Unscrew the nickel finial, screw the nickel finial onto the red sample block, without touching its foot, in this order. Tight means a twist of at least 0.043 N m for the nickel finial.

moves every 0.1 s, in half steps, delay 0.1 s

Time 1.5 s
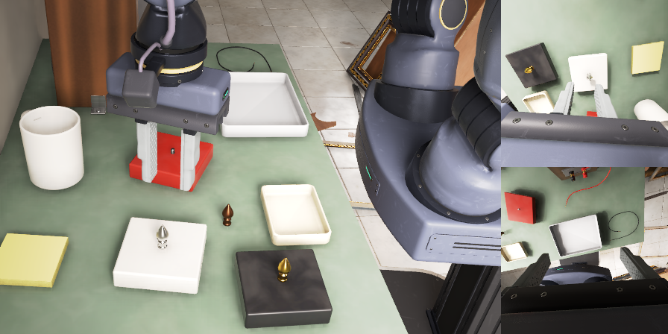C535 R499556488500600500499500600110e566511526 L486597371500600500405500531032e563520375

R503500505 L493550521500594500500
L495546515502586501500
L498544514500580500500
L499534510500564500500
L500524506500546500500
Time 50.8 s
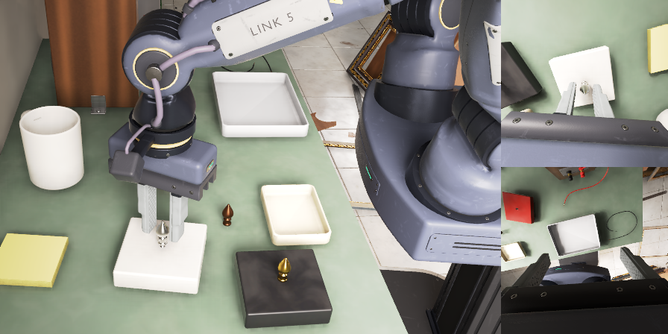C535 R500556489500600500499500600110e567510527 L484620376500600500410500544026e554525374

L502500501500614500486
L502498501500572500500
L502498501500528500500
hold
hold
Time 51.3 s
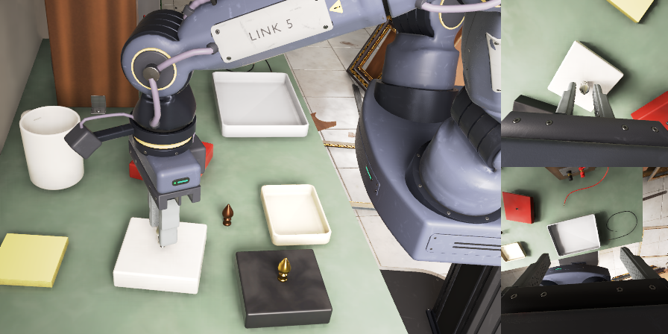C535 R500556489500600500499500600110e567510527 L485620376500600500456500590016e555527371

hold
hold
L501498503500498500497
hold
hold
L501498503500452500500
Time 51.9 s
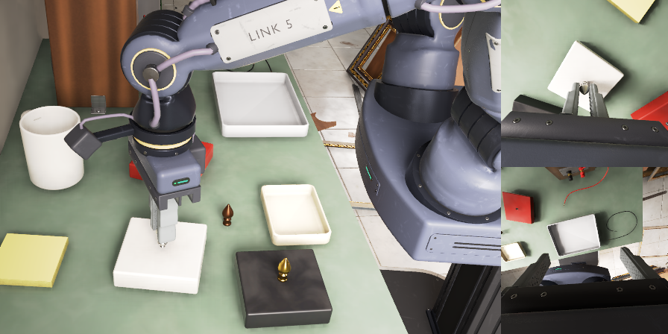C535 R500556489500600500499500600110e567510527 L485620376500600500455500589015e555527371

L502498501499404502500
L502498501499382502500
L502498501500380500500
L502498501500380500500
L502498501500378500500
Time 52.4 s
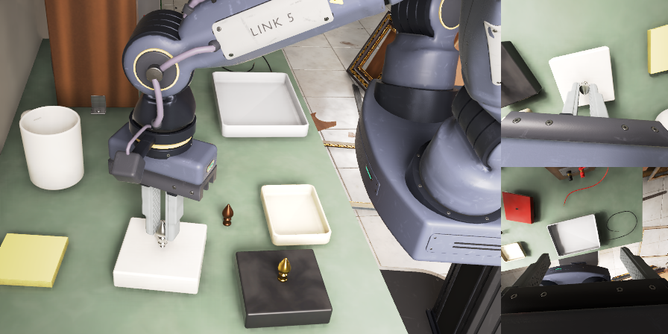C535 R500556489500600500499500600110e567510527 L484620377500600500403500523015e554525375

L502498501500378500500
L502498501500380500500
L504498501500382500500
L504498501500382500500
L504498501500380500500
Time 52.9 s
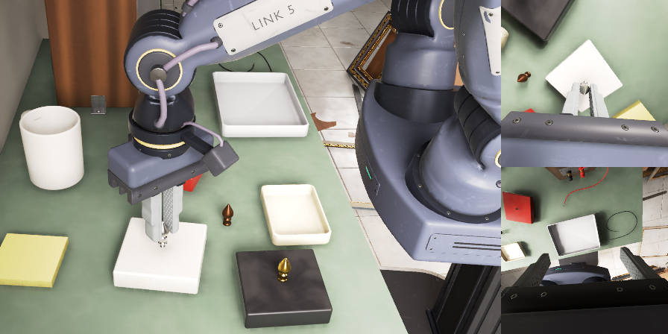C535 R499556489500600500499500600110e567510527 L484620376500600500436500424015e553522380

L504498501500380500500
L504498501500380500500
L503498503501378498500
L503498503501380498500
L503498503500382500500
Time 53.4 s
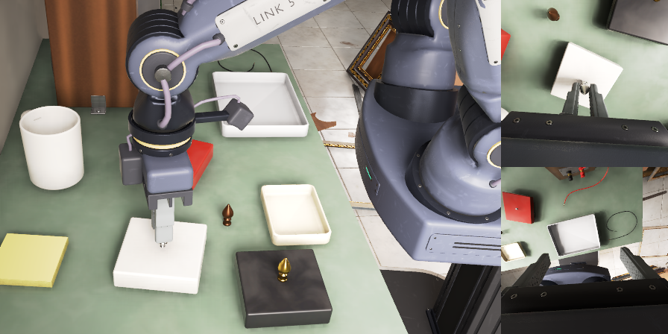C535 R500556489500600500499500600110e567510527 L484620376500600500539500408015e551521387

L503496503500382500500
L503496503500382500500
L503496503500380500500
L503496503500384500500
L503494503502382501500
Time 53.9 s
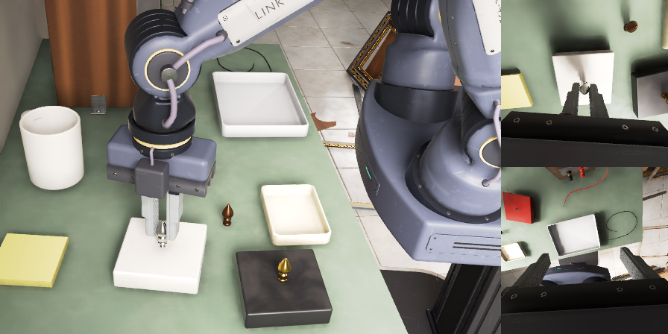C535 R500556489500600500499500600110e567510527 L484620376500600500600500492015e549520394

L503494503500380500500
L503494503500382500500e486504544
L501494503500382500500
L501494503500380500500
L501492503500380500500
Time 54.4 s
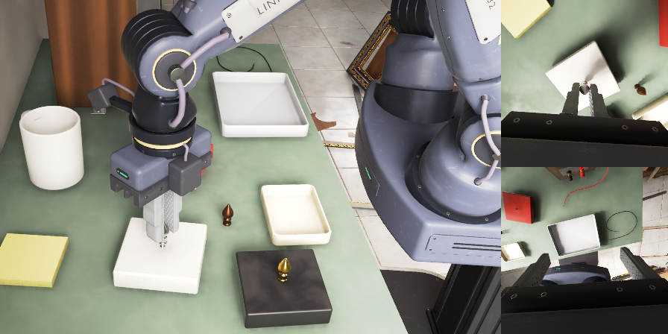C535 R500556489500600500499500600110e567511527 L485620376500600500553500585015e546521404

L501492503499380502500
L501494503498390499500
L502500501498428499500e481514538
L502500501500474500500
hold
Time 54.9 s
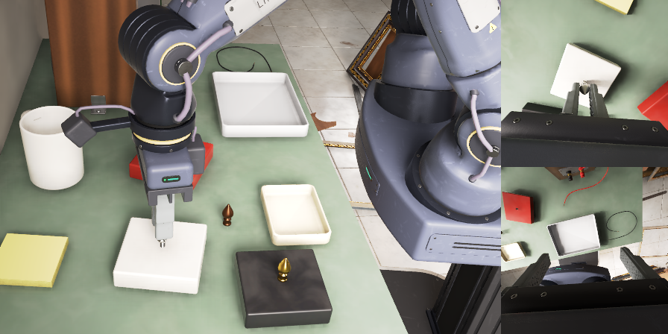C535 R500556489500600500499500600110e567511527 L484619377500600500470500595015e542523415

L503498499500500500500
hold
hold
L503482499500504500500
L503464503500508500500
L500448525500514500500
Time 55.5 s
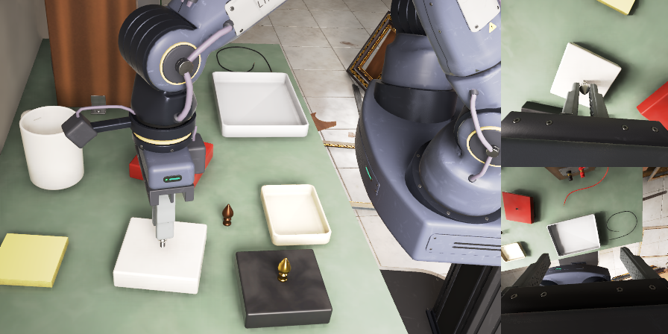C535 R499556489500600500499500600110e567511527 L484618377500600500470500595015e542523415

L498446552500518500500
L495462580500520500500
L494484601500522500500e518494554
L493498611500522500500e511504569
L493498613500522500500
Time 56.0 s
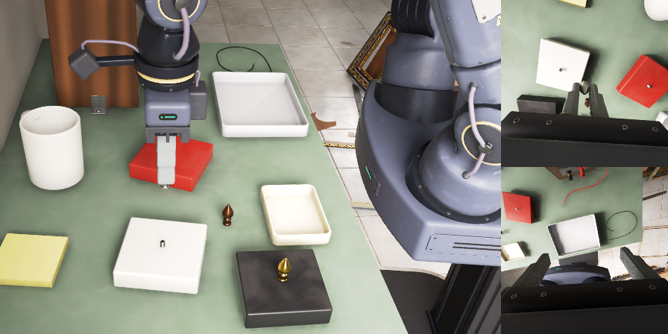C535 R500556489500600500499500600110e567511527 L483608392500600500486500599015e549518422

L493498613500522500500
L493500611500522500500
L496510597500520500500
L496520583502518501500
L497526547502514501500
